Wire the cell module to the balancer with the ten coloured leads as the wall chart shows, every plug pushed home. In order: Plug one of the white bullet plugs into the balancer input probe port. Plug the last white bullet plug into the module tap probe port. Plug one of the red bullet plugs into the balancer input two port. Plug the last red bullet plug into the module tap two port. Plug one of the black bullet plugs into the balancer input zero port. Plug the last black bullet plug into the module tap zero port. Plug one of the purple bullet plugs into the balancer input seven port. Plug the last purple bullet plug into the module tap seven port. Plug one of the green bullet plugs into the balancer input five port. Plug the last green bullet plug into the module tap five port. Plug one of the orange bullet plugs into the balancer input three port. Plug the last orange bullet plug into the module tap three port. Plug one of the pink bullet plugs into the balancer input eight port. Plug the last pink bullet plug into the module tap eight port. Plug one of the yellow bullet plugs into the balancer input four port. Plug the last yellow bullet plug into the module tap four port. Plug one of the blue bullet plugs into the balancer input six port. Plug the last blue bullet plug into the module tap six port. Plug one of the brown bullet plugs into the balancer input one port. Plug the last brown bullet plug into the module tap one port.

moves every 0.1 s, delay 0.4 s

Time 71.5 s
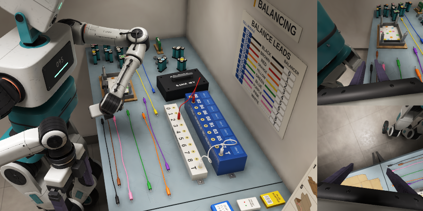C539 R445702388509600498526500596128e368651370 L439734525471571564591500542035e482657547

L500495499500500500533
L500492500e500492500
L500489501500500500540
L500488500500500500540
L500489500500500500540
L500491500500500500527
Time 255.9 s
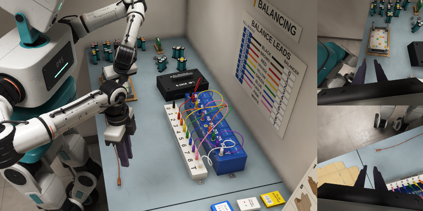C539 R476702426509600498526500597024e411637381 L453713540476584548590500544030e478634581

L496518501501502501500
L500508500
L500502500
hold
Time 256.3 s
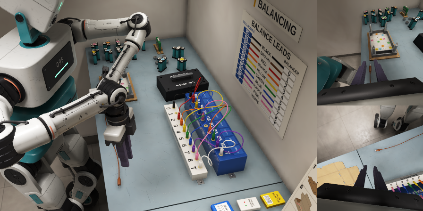C539 R476702426509600498526500597024e411637381 L441731544483570569597500524030e483647558

hold
hold
L500507499499504499500
L499514498499507499500
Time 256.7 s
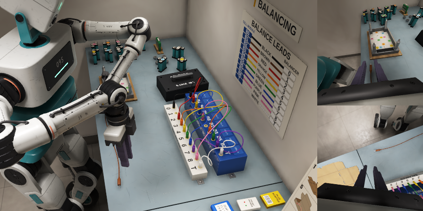C539 R476702426509600498526500597024e411637381 L441734544483570569597500523030e483651556

L498521498500507500500
L499524498500506500500
L500518499
L500510500
hold
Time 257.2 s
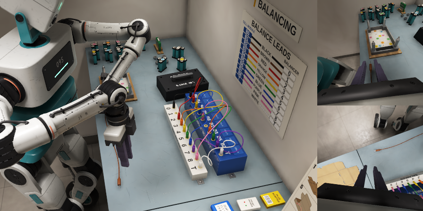C539 R476702426509600498526500597024e411637381 L440737544488571569598499518030e483652553

L500501500
L500500500499500500471
L500500500
L500500500500500500500
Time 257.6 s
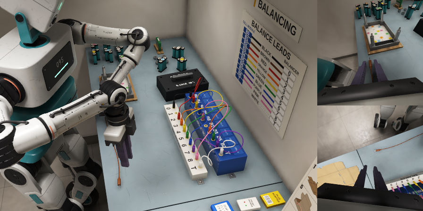C539 R476702426509600498526500597024e411637381 L440745543492571570599500512030e483658549

hold
hold
hold
L500498500
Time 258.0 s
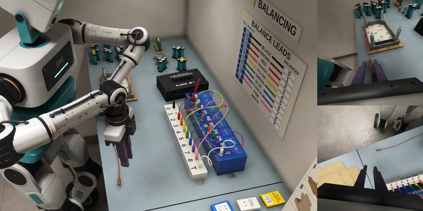C539 R476702426509600498526500597024e411637381 L440745543492571569599500512030e483658549

L500490500
L500482500
L500478500
L500479500
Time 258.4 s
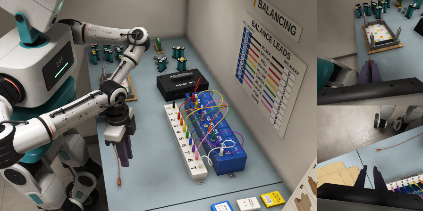C539 R476702426509600498526500597024e411637381 L440745543492571570599500512011e483658549

L500488500
L500496500
hold
hold
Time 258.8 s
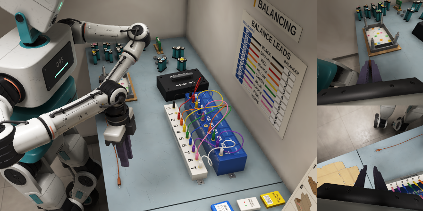C539 R476702426509600498526500597024e411637381 L440738543492572569599499512011e483654551

hold
L506498499497496500500
L514496497492491499500e501485528
L524493495486485496500
L532490494481479493500
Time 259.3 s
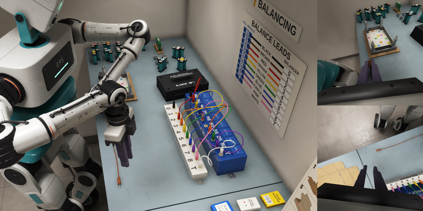C539 R476702426509600498526500597024e411637381 L440735543492571570599500512011e483652552

L537489492478476491500
L540489492479475489500
L540488491480474486500
L540488491481474484500
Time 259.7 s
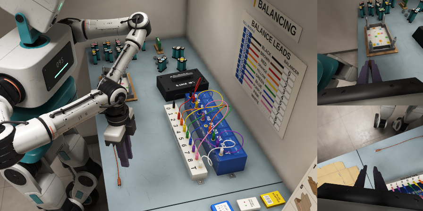C539 R476702426509600498526500597024e411638381 L446733542485579559597499526011e483646564

L540488492483475482500
L541488492485474481500e479497532
L541488491487474479500e484496521
L540488492489474478500e489498514
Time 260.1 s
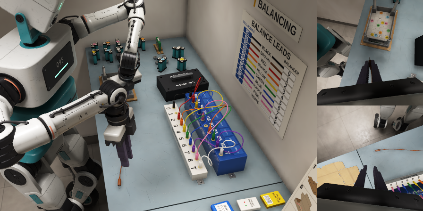C539 R476702426509600498526500597024e411638381 L463728538483596523579500561011e476641595

L540488492491474477500e497497503
L540488492493474476500
L540488491496474475500
L540489492498475476500
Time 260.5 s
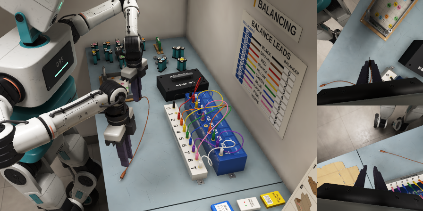C539 R476702426509600498526500597024e411637381 L482722534509600496549499587011e467640610

L538495493500478478500
L534502495501481481500e522503456
L529511498501486486500
L525519500501491491500
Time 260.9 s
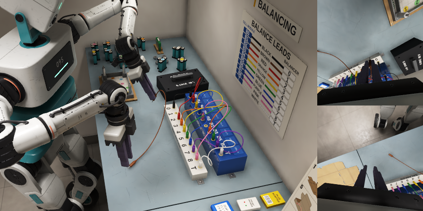C539 R476702426509600498526500597024e411637381 L499717530546589496510499599011e469638605

L519525502501496496500
L513526503
L507520502
L503512501e501504498
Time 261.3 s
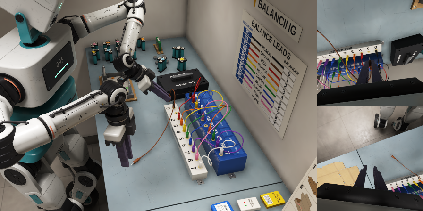C539 R476702426509600498526500597024e411637381 L514718528567573513481499598011e478640588

L501505500
hold
L500500501500500500500
hold
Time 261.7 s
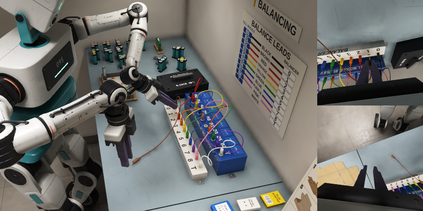C539 R476702426509600498526500597024e411637381 L521728528569570517477499597011e481647584

L499500500
hold
hold
hold
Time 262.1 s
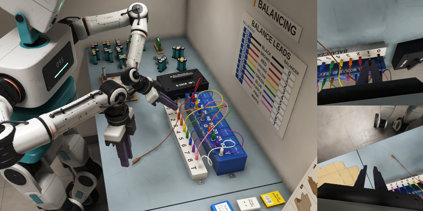C539 R476702426509600498526500597024e411638381 L521729529569570516478500597011e481647584

L501502500
L501504499
L500507499
L500508499
L501507500
